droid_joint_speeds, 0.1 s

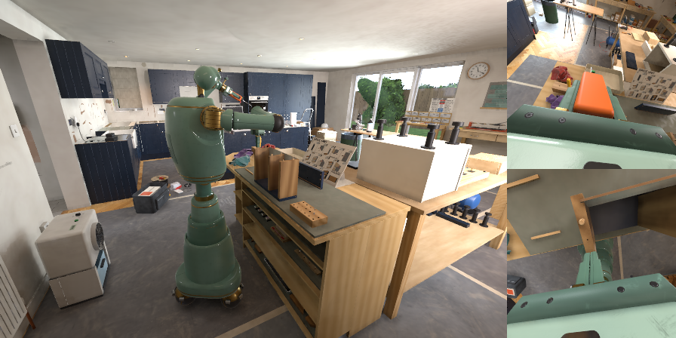R joints 87 19 -83 108 126 -119 129, 379 -30 1123, 0 0 -100, -1 -100 0, 0. L joints 26 87 23 110 108 -92 46, 442 494 1439, 88 2 -48, 1 -100 -2, 42. Torso joints 448. Base. Camera -253 -1272 1431, 41 85 -32, 90 -44 -1

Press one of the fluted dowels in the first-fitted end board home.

[0.26, -0.05, 0.00, -0.15, 0.30, -0.06, -0.03, 0.95, -0.01, 0.00, -0.02, -0.02, -0.01, 0.03, -0.02, 0.71, 0.002, 0.000, 0.000, 0.00]
